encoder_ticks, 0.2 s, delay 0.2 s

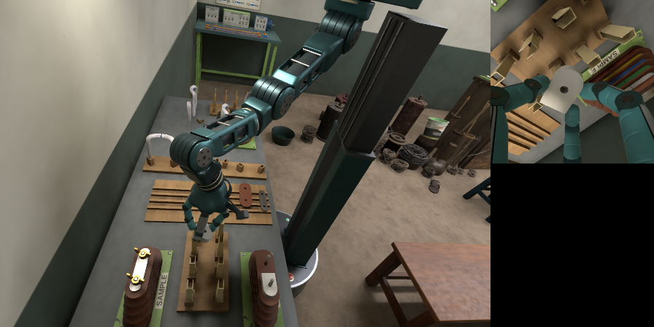R joints -57 62 27 15 -112 25, 371 490 161, 15 18 -97, 81 53 23, 33, tips 0 -38 154, 16 9 153, -16 9 152. Torso joints 760. Base. Camera 299 848 699, -2 -77 -64, -98 -10 16
1399,2749,2353,2213,779,2327,33,0,-38,154,16,9,153,-16,9,152,760,0,0,2048

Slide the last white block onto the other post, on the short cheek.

1331,2771,2305,2041,775,2020,18,0,-33,153,14,8,152,-14,8,151,760,0,0,2048
